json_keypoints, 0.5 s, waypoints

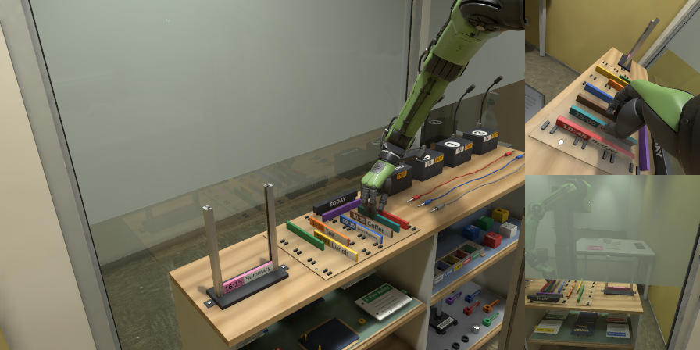R -9 -517 46, 6 7 -100, 100 6 7, 14, tips 15 32 124, 24 62 125, 6 61 125, -10 40 66. Base. Camera 828 339 698, -43 -80 -41, -86 50 -7
{"arm": {"points": [-16.2, -526.0, 165.6, -25.6, -518.5, 45.0, 8.3, -516.4, 47.3], "thumb": [15.0, 32.4, 123.9], "index": [24.0, 61.5, 124.9], "middle": [5.8, 61.3, 124.7], "ring": [-10.0, 40.4, 65.9]}, "base": [0.0, 0.0, 0.000]}

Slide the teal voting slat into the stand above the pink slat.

{"arm": {"points": [-17.6, -517.0, 147.5, -26.3, -517.8, 26.6, 7.8, -515.5, 29.0], "thumb": [15.1, 32.1, 123.9], "index": [24.0, 61.6, 124.9], "middle": [5.8, 61.4, 124.7], "ring": [-10.0, 40.2, 65.5]}, "base": [-0.3, 0.0, 0.000]}
